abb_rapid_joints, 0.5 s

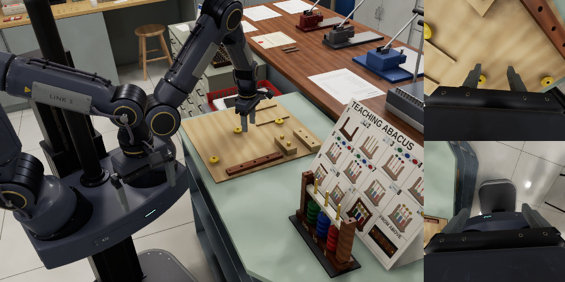R joints -56 22 -10 107 -11 67 52, 308 16 1040, 0 0 -100, 0 -100 0, 110. L joints 71 24 -32 106 27 36 -99, 18 592 826, 0 0 -100, 33 -94 0, 52. Torso joints 504. Base. Camera 927 -244 1613, -67 48 -57, 63 77 -9
T_ROB_R: MoveAbsJ [-55.8,21.8,-9.7,106.6,-10.9,66.9,51.9], vmax, fine, tool0;
T_ROB_R: g_MoveTo 110.0;
T_ROB_L: MoveAbsJ [70.9,23.6,-32.2,106.3,26.9,35.8,-98.7], vmax, fine, tool0;
T_ROB_L: g_MoveTo 52.4;
Set_torso [504.2];
Set_base [0.0,0.0,0.0];

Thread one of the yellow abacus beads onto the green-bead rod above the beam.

T_ROB_L: MoveAbsJ [85.7,29.9,-28.8,99.9,33.9,38.3,-108.9], vmax, fine, tool0;
